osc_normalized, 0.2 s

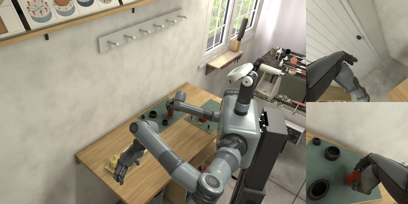R 453 -477 948, 0 -1 -100, 56 -83 1, 34, tips 13 22 123, 26 71 124, 6 72 124, -14 43 56. L 507 339 1231, 0 -1 -100, -56 -83 0, 96, tips 17 13 122, 29 -106 123, 6 -107 125, -18 -107 121. Camera 236 1042 2169, 18 -78 -60, -97 -24 2

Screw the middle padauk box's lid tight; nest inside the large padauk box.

[-0.022, -0.083, 0.146, 0.007, -0.002, 0.137, 0.61, 0.000, 0.000, 0.000, 0.000, 0.000, 0.000, 0.000, 0.000, 0.000, 0.000, 0.000, 0.000, 0.000, 0.000, 0.000, 0.000, 0.000, 0.000, -1.00, 0.000, 0.000, 0.000, 0.000, 0.000, 0.000, 0.000, 0.000, 0.000, 0.000, 0.000, 0.000]
